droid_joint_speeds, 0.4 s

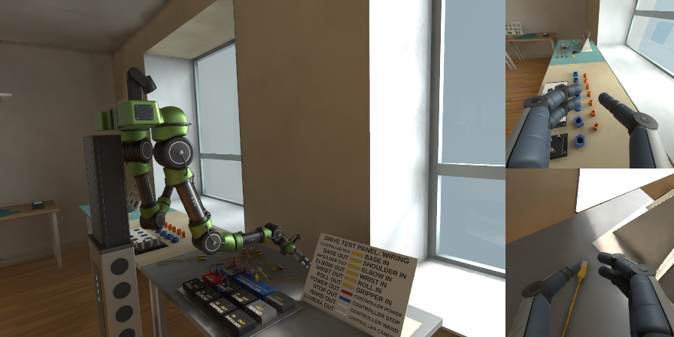R joints 1 12 76 5 -44 101, 674 -310 84, 43 -59 -68, -57 -76 30, 24, tips 0 -22 146, 12 20 147, -12 20 147. L joints 39 7 127 1 -62 100, 466 638 423, 15 92 -35, 98 -19 -8, 24, tips 0 21 145, 12 -19 146, -12 -20 147. Torso joints 751. Base. Camera -365 -1282 719, 60 79 -11, 79 -61 -5

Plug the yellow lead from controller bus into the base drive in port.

[0.00, 0.02, -0.10, 0.01, 0.08, -0.02, 0.80, 0.000, 0.000, 0.000, 0.000, 0.000, 0.000, 0.000, 0.000, 0.000, 0.00, 0.00, 0.00, 0.00, 0.00, 0.00, 0.81, 0.000, 0.000, 0.000, 0.000, 0.000, 0.000, 0.000, 0.000, 0.000, 0.000, 0.000, 0.000, 0.000]
